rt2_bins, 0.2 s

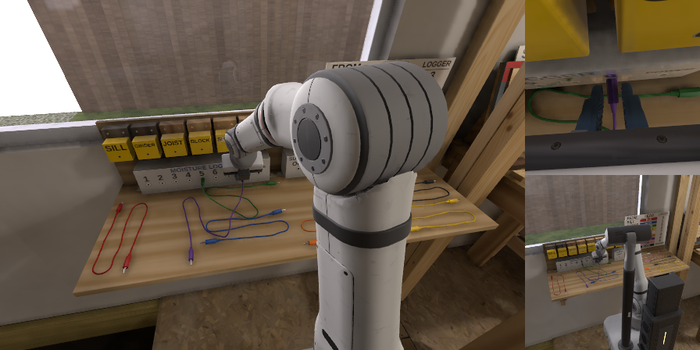R 604 113 51, 50 2 -86, 2 -100 -1, 20. Base. Head -9 38. Camera 10 137 514, 78 -12 -61, -15 -99 0

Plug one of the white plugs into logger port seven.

0 115 123 142 128 128 128 209 128 128 128 128 128
